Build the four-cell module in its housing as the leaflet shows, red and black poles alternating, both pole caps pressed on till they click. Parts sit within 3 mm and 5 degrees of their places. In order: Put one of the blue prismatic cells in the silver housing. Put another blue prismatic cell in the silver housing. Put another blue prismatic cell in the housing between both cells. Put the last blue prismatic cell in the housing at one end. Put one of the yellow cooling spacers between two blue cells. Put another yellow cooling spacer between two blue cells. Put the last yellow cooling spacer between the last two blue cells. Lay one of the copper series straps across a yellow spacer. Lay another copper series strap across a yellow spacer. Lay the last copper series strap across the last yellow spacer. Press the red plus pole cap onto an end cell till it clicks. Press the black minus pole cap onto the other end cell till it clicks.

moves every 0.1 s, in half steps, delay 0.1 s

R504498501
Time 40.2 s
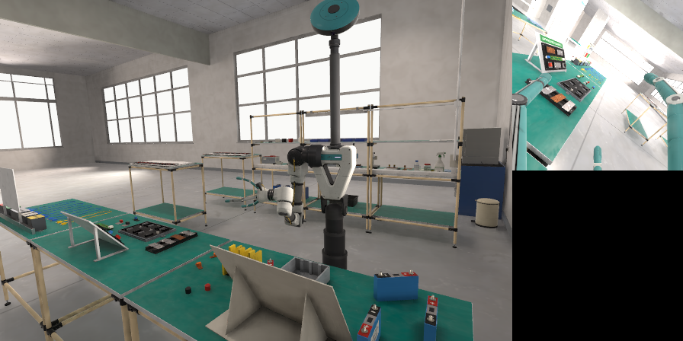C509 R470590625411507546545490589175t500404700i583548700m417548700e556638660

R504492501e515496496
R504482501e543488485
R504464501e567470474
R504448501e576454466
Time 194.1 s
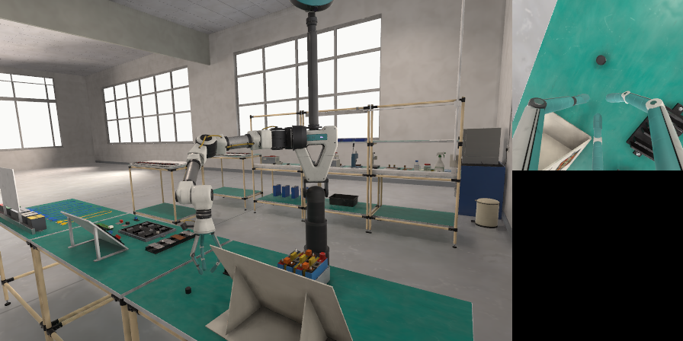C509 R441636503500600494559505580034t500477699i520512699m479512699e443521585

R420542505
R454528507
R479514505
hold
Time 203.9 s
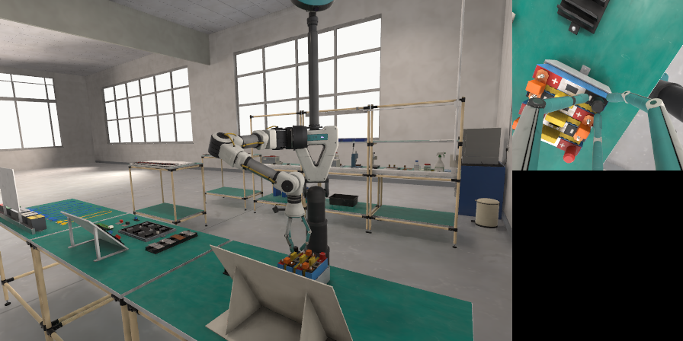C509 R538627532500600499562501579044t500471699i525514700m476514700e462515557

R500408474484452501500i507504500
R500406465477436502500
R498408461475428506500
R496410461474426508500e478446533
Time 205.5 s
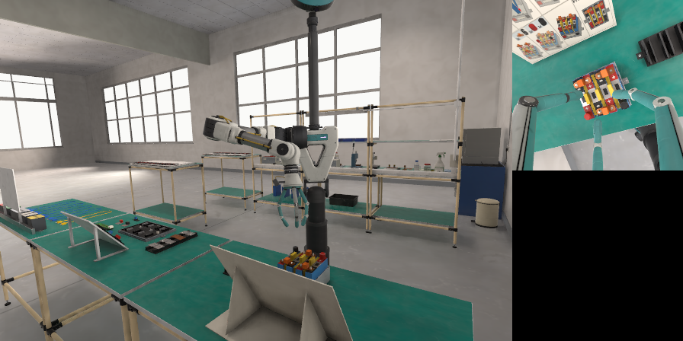C509 R537597517503597476499524597059t500464699i531518700m469518700e457498565

hold
hold
hold
hold
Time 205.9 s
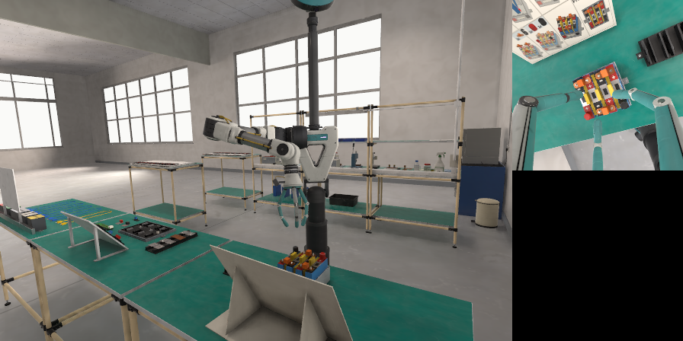C509 R537597517503597476499524597059t500464699i531518700m469518700e457498565

done
